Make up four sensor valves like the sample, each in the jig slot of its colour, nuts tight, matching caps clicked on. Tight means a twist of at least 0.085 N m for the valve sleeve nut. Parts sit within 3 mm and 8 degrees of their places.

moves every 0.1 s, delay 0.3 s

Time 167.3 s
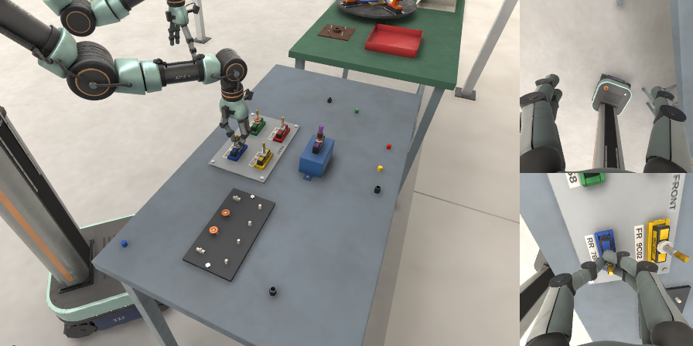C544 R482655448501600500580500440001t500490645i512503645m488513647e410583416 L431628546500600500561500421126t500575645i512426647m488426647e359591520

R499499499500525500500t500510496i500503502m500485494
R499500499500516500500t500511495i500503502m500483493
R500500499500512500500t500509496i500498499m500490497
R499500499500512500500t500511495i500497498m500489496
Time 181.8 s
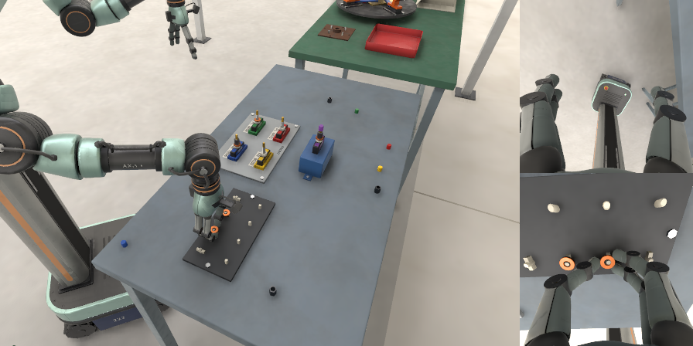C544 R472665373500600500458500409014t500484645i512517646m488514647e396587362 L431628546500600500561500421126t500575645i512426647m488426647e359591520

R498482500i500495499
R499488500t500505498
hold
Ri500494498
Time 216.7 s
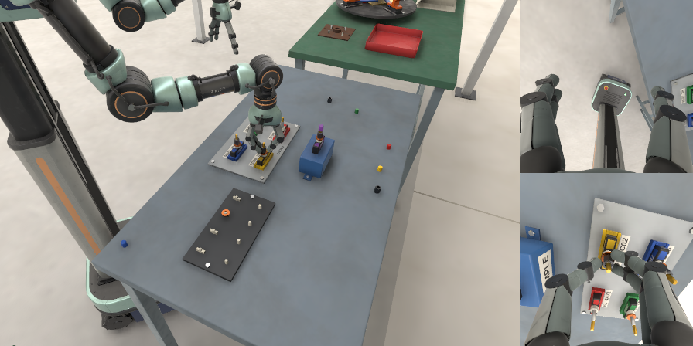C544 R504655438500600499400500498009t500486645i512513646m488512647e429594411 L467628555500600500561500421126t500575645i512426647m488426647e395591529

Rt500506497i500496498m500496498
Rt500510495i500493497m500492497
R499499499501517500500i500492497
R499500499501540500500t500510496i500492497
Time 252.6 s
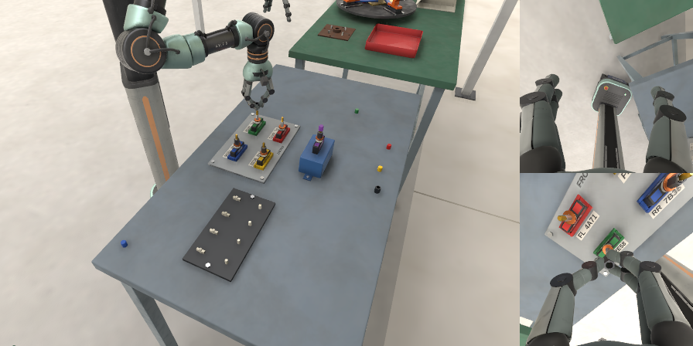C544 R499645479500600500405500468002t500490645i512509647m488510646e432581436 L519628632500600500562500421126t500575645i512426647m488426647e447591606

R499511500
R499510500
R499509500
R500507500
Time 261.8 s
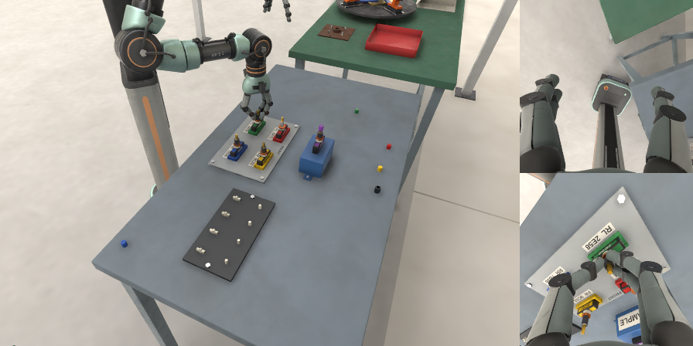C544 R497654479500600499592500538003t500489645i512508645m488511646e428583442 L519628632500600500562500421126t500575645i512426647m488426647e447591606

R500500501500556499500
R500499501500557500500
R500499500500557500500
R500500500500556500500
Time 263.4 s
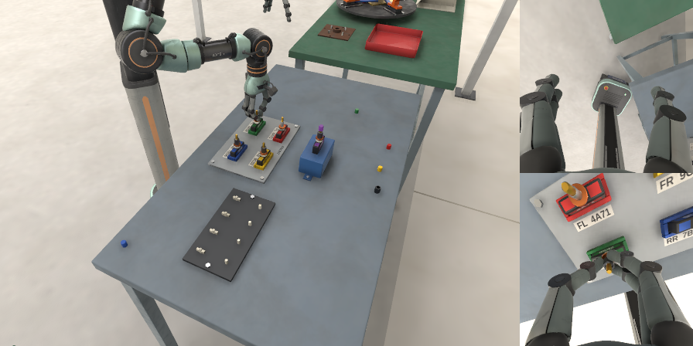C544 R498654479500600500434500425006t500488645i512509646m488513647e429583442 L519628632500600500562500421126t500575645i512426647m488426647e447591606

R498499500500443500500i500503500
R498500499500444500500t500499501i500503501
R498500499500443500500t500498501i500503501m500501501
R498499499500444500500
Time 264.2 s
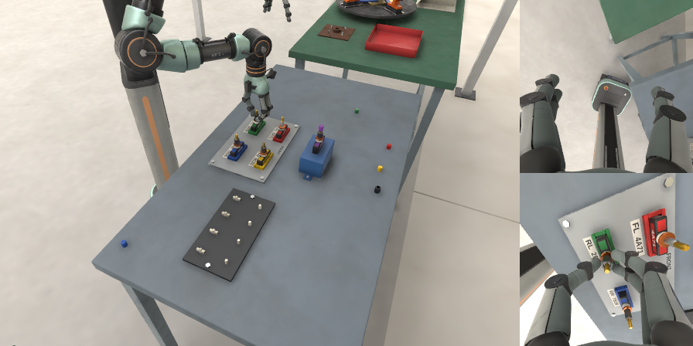C544 R498654479500600500588500452015t500483645i512515646m488516647e429583442 L519628632500600500562500421126t500575645i512426647m488426647e447591606

R499500499500445500500
R499500499500444500500
R499499499499444500500
R500499499499444500500
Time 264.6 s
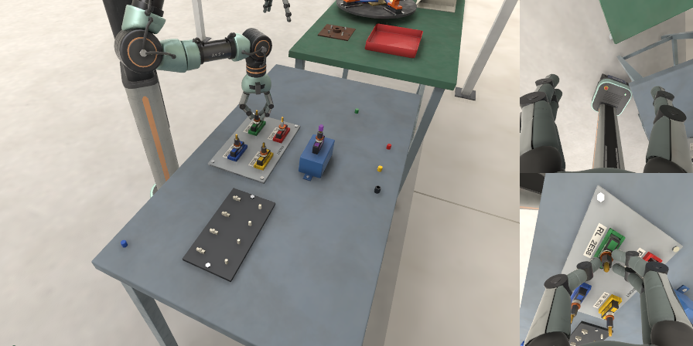C544 R498654479500600500594500533015t500483645i512516646m488516647e429583442 L519628632500600500562500421126t500575645i512426647m488426647e447591606

R500499499500444500500
R500500499500443500500
R500500500500445500500
R500499500500444500500
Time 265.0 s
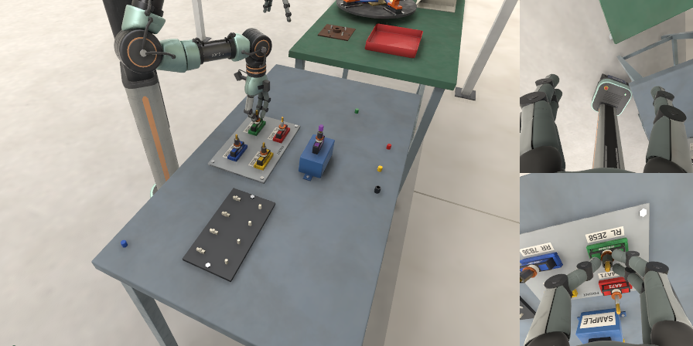C544 R498654478500600499547501588015t500483645i512516646m488516647e429583442 L519628632500600500562500421126t500575645i512426647m488426647e447591606

R500499500500444500500
R500499501500443500500
R500499501500445500500
R500499501500445500500
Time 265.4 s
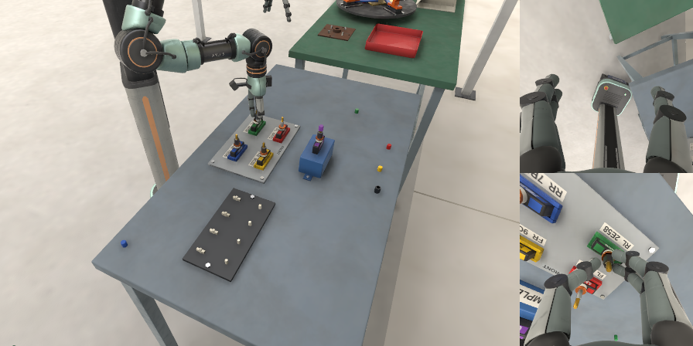C544 R498654478501600500464500593015t500483645i512516646m488516647e429583441 L519628632500600500562500421126t500575645i512426647m488426647e447591606

R500499501499444500500
R500500501499443500500t500505500i500496500m500494500
R499500501500444500500
R499499501500458500500t500505500i500496500m500494500
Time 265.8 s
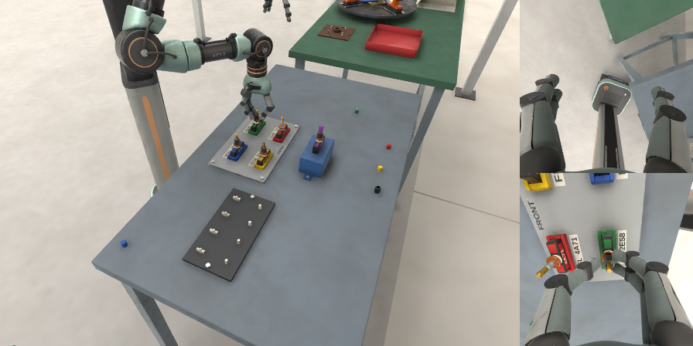C544 R499654479500600500403500526015t500483645i512516646m488516647e429583442 L519628632500600500562500421126t500575645i512426647m488426647e447591606

R499499500500480500500t500505500i500495500m500494500
Rt500500499m500494499
Rt500502499i500499500m500496499
R499499500500500500500t500506498i500497499m500496498
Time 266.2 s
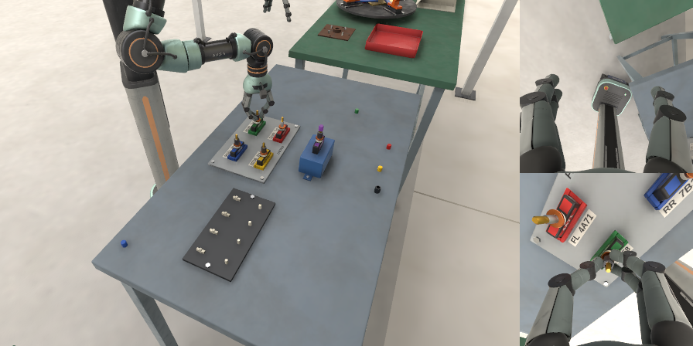C544 R499654479500600500406500466007t500488646i512512647m488511648e429584442 L519628632500600500562500421126t500575645i512426647m488426647e447591606

R499499500t500511496i500495497m500494497
R499500499500513500500t500513494i500492496m500492496
R499500499500535500500t500510496i500493497m500494498
R499500499500550500500t500507497m500496498
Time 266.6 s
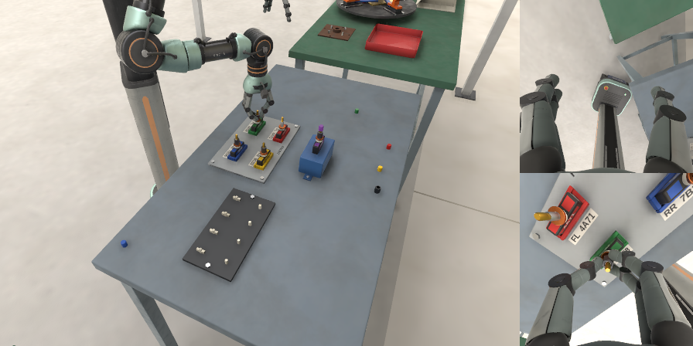C544 R499654479500600500406500466005t500488646i512511647m488508647e429584442 L519628632500600500562500421126t500575645i512426647m488426647e447591606

R499499499500556499500
R499499499500556499500t500508497m500495498
R498499499500556500500t500509496i500492497m500494497
R498499499500556500500t500510496m500493497
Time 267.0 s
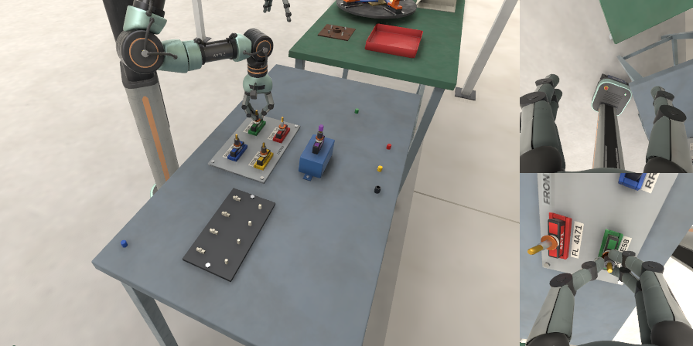C544 R499655479500600500405500531002t500490645i512511646m488508646e429583442 L519628632500600500562500421126t500575645i512426647m488426647e447591606

R499500499500556500500
R498500500500555500500
R498499500500556499500
R498499500500557499500
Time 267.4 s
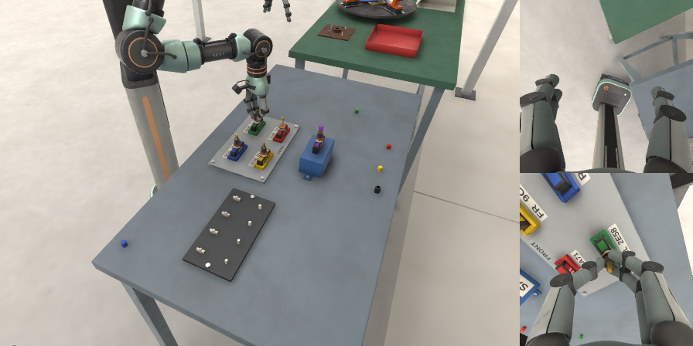C544 R498655478500600499461501592002t500490645i512511646m488508646e429583442 L519628632500600500562500421126t500575645i512426647m488426647e447591606

R498499500500557500500
R498499500500557500500
R499499500500556499500
R499499501500557499500
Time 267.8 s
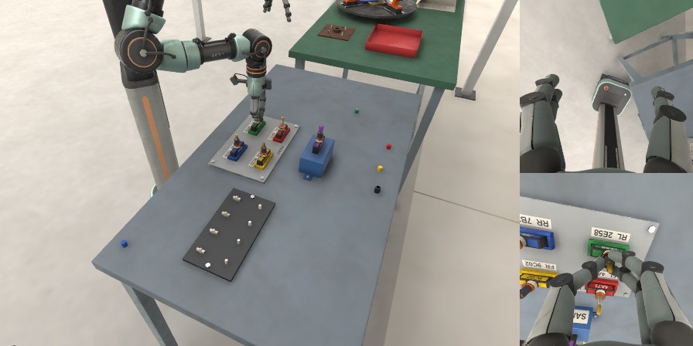C544 R498655478500600499533501595002t500490645i512511646m488508646e429583442 L519628632500600500562500421126t500575645i512426647m488426647e447591606

R498500501500556500500
R499500501501557500500
R500499501500556499500
R500499501500556500500
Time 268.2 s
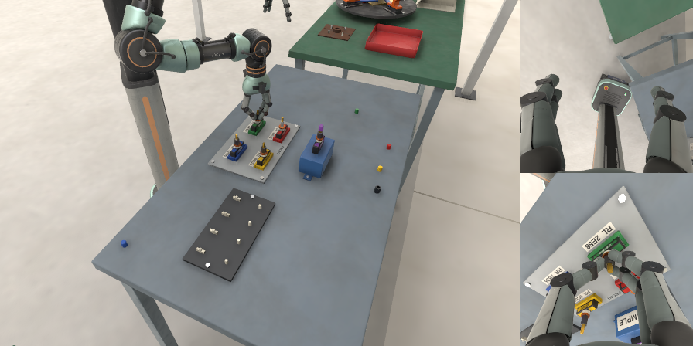C544 R497655479500600499593501538002t500490645i512511646m488508646e428583442 L519628632500600500562500421126t500575645i512426647m488426647e447591606

R500499501500557500500
R500500500500557499500
R500500501500555499500
R499499500500557500500
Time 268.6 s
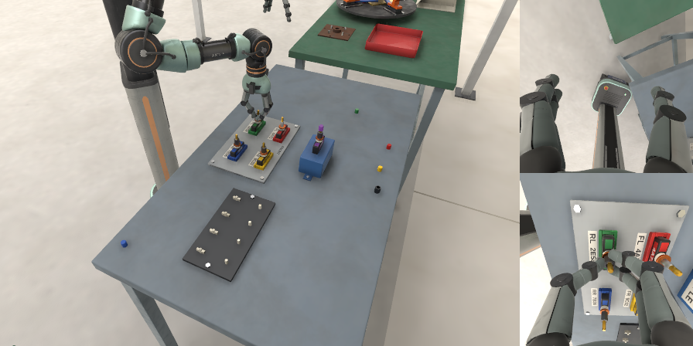C544 R498655479499600500584501445002t500491645i512511646m488508646e429584443 L519628632500600500562500421126t500575645i512426647m488426647e447591606

R500499500500556500500t500509496i500491496m500494498
R501499499500556500500
R500500499500556500500
R500500499500557499500
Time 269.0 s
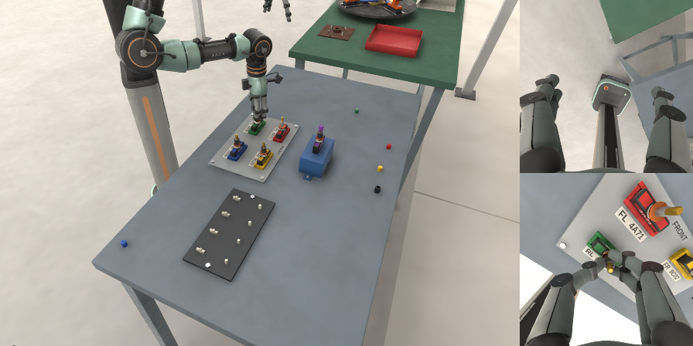C544 R498655480500600500515500401002t500491645i512511646m488508646e429584443 L519628632500600500562500421126t500575645i512426647m488426647e447591606

R500500499500557499500
R499499499500543500500t500505498i500496498m500497499
R499499499500520500500t500500499i500500501m500499500
R499499500500492500500t500499500i500502500m500501500
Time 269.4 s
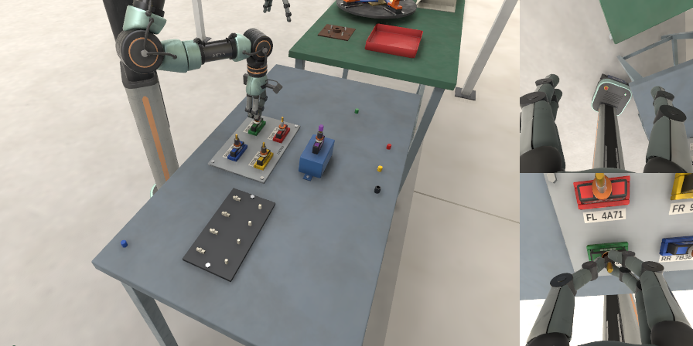C544 R498655480500600500445500417002t500490645i512511646m488508646e429584442 L519628632500600500562500421126t500575645i512426647m488426647e447591606

R499500500500465500500t500498500i500503500m500503500
R499500500500448500500t500497500i500504500m500505500
R498499500500445500500t500495500i500504500m500508500
R498499500500445500500t500495500i500504500m500508500
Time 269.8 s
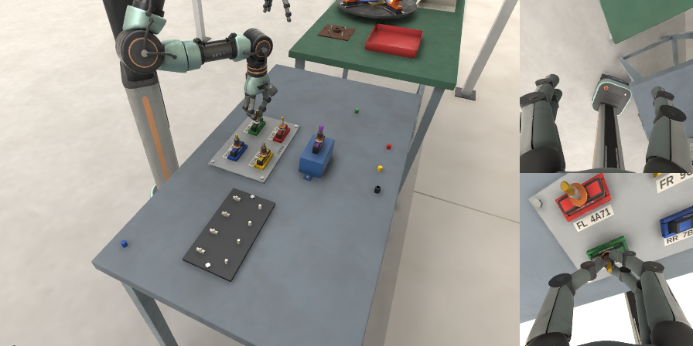C544 R498655479500600500434500425005t500488645i512512647m488508646e429583442 L519628632500600500562500421126t500575645i512426647m488426647e447591606

R498499500500445500500t500497500i500502500m500504500
R498499500500444500500t500499500i500499500
R498499500500444500500
R498500499500443500500i500499500
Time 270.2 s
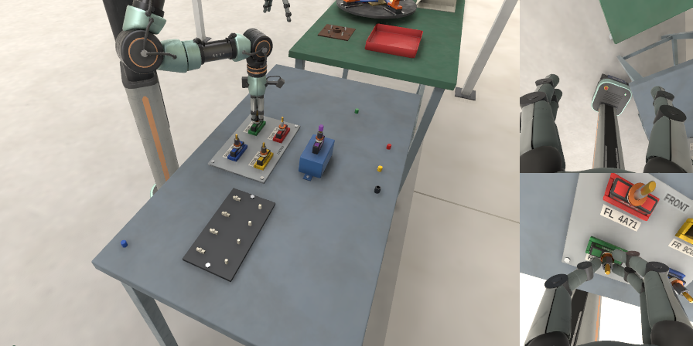C544 R498655479500600500511500401016t500483645i512517647m488516646e429584442 L519628632500600500562500421126t500575645i512426647m488426647e447591606

R498500499500443500500
R499499499500443500500
R499499499500444500500
R499499499500444500500
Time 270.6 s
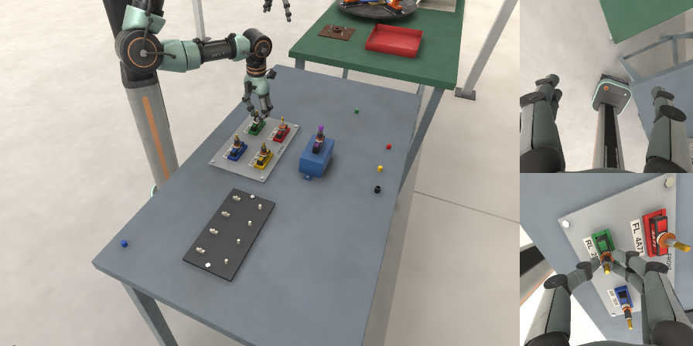C544 R497655479500600500587500451016t500483645i512516647m488516646e428583443 L519628632500600500562500421126t500575645i512426647m488426647e447591606

R499499499500444500500
R499499499500444500500
R500500499500444500500
R500500499500443500500
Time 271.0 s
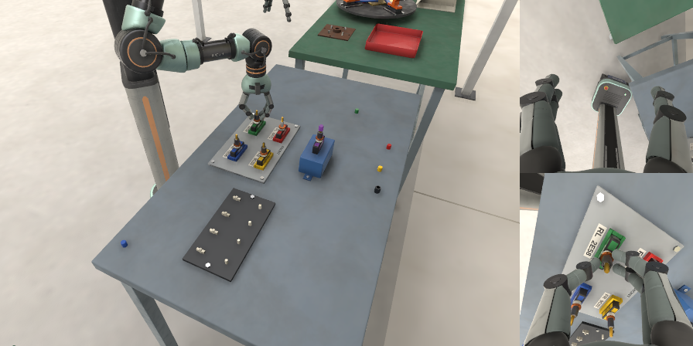C544 R497655479500600500597500523016t500483645i512516647m488516646e428583442 L519628632500600500562500421126t500575645i512426647m488426647e447591606

R500499499500444500500
R500499499500444500500
R500499500500444500500
R500499500500443500500
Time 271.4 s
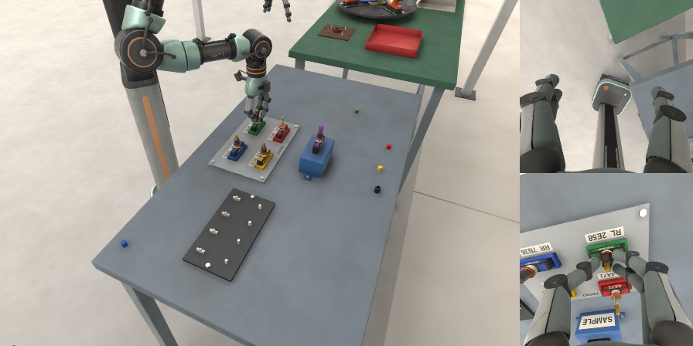C544 R498655478500600500538500593016t500483645i512516647m488516646e429583441 L519628632500600500562500421126t500575645i512426647m488426647e447591606

R500499500500444500500
R500500500500443500500
R500500501500444500500
R500499501500443500500
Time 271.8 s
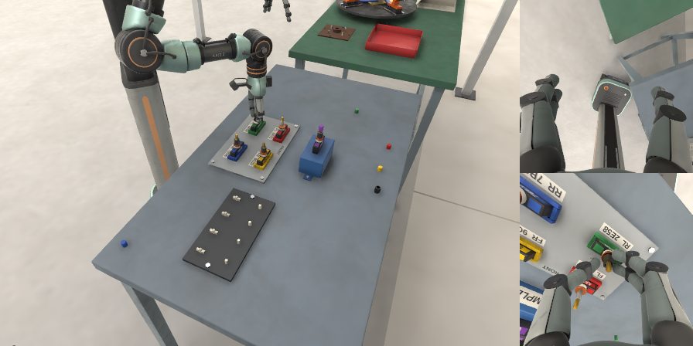C544 R498655478500600500455500589016t500483645i512516647m488516646e429583441 L519628632500600500562500421126t500575645i512426647m488426647e447591606

R500499501500444500500
R499499501500444500500t500505500i500495500m500496500
R499499501500444499500
R499499501500456499500t500505500i500495500m500496500
